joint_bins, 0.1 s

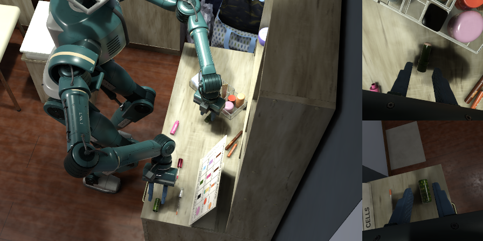R joints 94 73 -123 114 -126 89 141, 361 -473 51, -1 -57 -82, -100 3 -1, 34. L joints 81 -9 -100 58 -93 78 135, 480 -99 43, 0 1 -100, 92 -38 0, 35. Torso joints 338. Base. Camera 556 -1139 1722, -9 51 -86, 98 18 1

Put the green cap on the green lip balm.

125 126 127 126 127 125 130 80 127 127 127 127 127 127 128 82 128 128 128 128
